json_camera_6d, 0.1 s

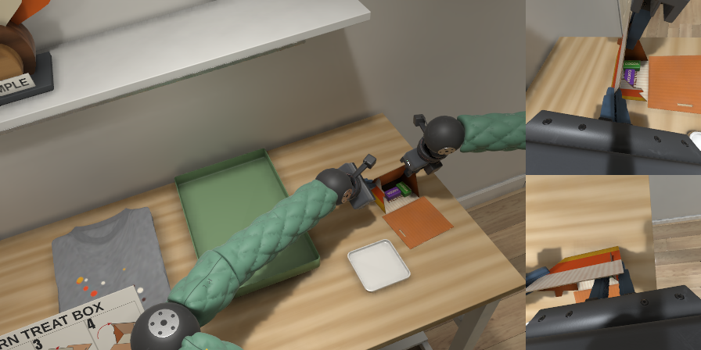R 403 -13 1264, -5 38 92, 89 -40 21, 16. L 285 26 1249, 60 -1 80, 44 84 -32, 1. Base. Camera 1847, -11 -66 -74
{"right": {"position": [0.403, -0.013, 1.264], "rotation": [-0.446, -0.837, 0.317, 0.893, -0.396, 0.213], "gripper": 0.016}, "left": {"position": [0.285, 0.026, 1.249], "rotation": [0.672, -0.544, -0.503, 0.441, 0.839, -0.319], "gripper": 0.001}, "base": [0.000, 0.000, 0.000]}

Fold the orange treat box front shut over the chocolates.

{"right": {"position": [0.408, -0.006, 1.251], "rotation": [-0.446, -0.833, 0.327, 0.894, -0.393, 0.216], "gripper": 0.016}, "left": {"position": [0.285, 0.027, 1.250], "rotation": [0.673, -0.543, -0.502, 0.442, 0.839, -0.316], "gripper": 0.003}, "base": [0.000, 0.000, -0.001]}
